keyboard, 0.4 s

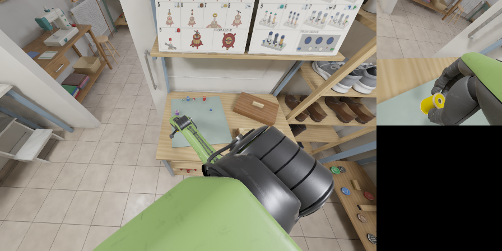R -74 713 425, 12 99 10, -60 0 80, 20, tips 15 28 124, 24 64 125, 7 63 125, -10 41 60. Base. Camera 1660, 0 85 53, 100 0 0

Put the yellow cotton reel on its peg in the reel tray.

> d73 r26 w31 i1 e14 l1 x15
